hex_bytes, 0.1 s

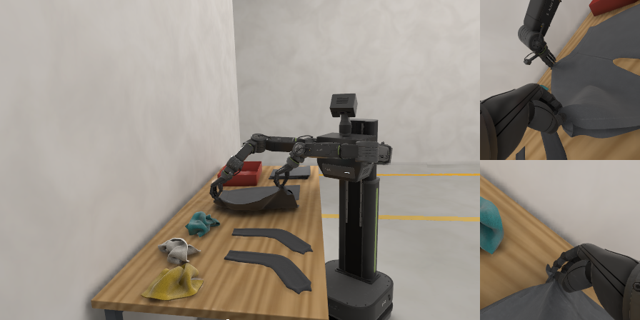R -154 596 1756, -2 99 -12, -98 1 19, 0, tips 14 43 100, 24 47 104, 4 51 104, -11 47 103, -23 47 92. L 179 512 1636, -3 99 -11, 95 0 -30, 0, tips 14 -40 101, 15 -51 105, 3 -50 104, -11 -46 102, -23 -48 92. Base. Camera 676, -1 22 98, 100 6 0

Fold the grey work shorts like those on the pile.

7F58037E07F581A7FFFFF8008008008008008008008008008008008008008008008627EF7AF7F97DB810FFF800800800800800800800800800800800800800800800800800800
